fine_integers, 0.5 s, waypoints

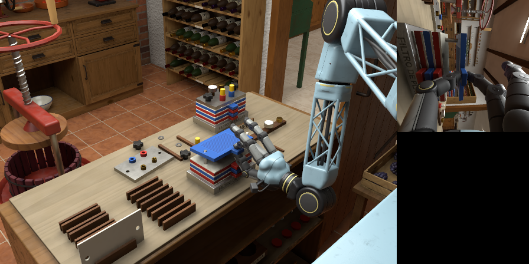R 678 -192 138, 100 3 8, -8 -1 100, 4, tips 0 -14 174, 30 95 176, 0 13 178, -30 94 176. Base. Camera -8 564 810, 65 -56 -51, -66 -75 -1
67797,-19165,13822,11455,11713,12770,400,0,-1447,17371,3034,9456,17647,0,1283,17772,-3034,9415,17607,0,0,0

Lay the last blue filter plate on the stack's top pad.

67812,-19223,13328,11443,11788,12697,0,0,1456,15872,3034,9449,17652,0,-3716,14073,-3034,9455,17572,3,0,1
